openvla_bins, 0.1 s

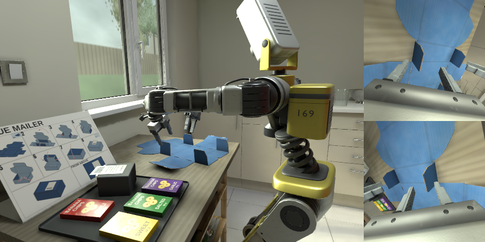R 43 50 1294, -25 95 -17, 56 28 78, 50. L -85 86 1132, 30 80 52, 53 -59 60, 78. Base. Camera 403, -3 -98 -20

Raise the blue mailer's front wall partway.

144 123 122 140 130 119 61 139 125 122 115 126 139 180 128 128 128
